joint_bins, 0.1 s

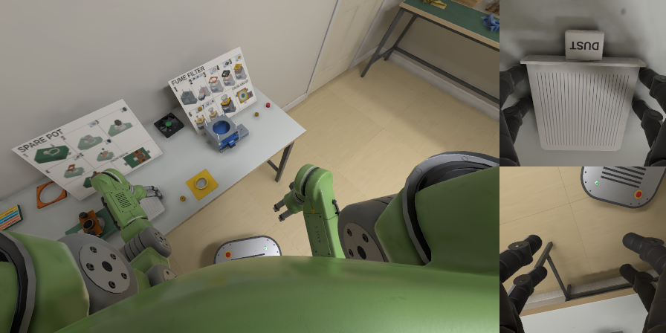R joints -3 -60 47 124 123 144 21, 232 -189 179, 0 0 -100, -26 97 0, 79, tips 18 -48 147, 18 47 146, -18 48 147, -18 -48 147. L joints 35 -13 49 49 149 102 -127, 402 418 15, 0 0 -100, 50 -87 0, 112, tips 18 64 147, 18 -64 147, -18 -64 147, -18 64 147. Torso joints 804. Base. Camera 93 -10 850, 44 -7 -89, -17 -99 0

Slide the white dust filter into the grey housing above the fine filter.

128 128 128 128 128 128 128 161 128 128 128 128 128 128 128 128 128 128 128 128 128 128 128 128 128 128 128 189 128 128 128 128 128 128 128 128 128 128 128 128 128 128 128 128
